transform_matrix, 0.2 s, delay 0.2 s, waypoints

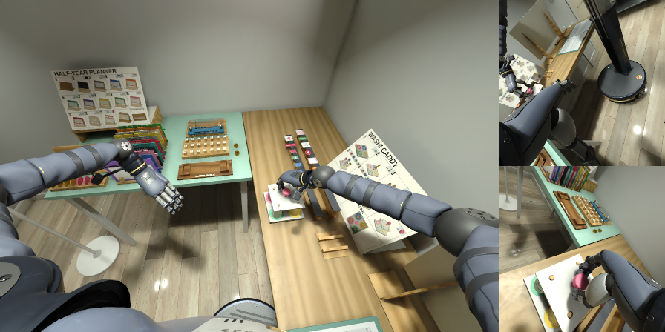R 574 -43 123, -1 0 -100, 62 78 0, 26, tips 15 26 124, 23 67 125, 6 68 125, -10 43 56, -22 42 51. L 408 408 170, 0 0 -100, 38 92 0, 96, tips 15 34 108, 21 -127 110, 4 -128 111, -12 -128 107, -30 -123 86. Base. Head 12 50. Camera 125 16 798, 63 13 -77, 21 -98 0
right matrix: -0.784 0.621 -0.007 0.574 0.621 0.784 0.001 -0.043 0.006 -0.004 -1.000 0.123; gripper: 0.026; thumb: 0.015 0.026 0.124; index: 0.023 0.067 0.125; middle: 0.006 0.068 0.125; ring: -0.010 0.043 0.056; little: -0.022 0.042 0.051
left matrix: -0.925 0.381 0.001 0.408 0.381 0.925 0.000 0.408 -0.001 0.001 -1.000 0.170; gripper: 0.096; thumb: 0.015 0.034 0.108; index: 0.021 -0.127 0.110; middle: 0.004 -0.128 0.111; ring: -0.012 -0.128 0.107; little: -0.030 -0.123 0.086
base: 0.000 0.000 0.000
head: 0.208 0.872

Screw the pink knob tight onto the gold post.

right matrix: -0.317 0.948 -0.007 0.576 0.949 0.317 -0.002 -0.044 0.000 -0.007 -1.000 0.124; gripper: 0.012; thumb: 0.017 0.045 0.119; index: 0.022 0.061 0.123; middle: 0.006 0.061 0.122; ring: -0.010 0.042 0.056; little: -0.021 0.041 0.051
left matrix: -0.924 0.381 0.002 0.408 0.381 0.924 0.000 0.408 -0.001 0.001 -1.000 0.170; thumb: 0.015 0.034 0.109; ring: -0.012 -0.129 0.107; little: -0.029 -0.123 0.087
head: 0.198 0.872
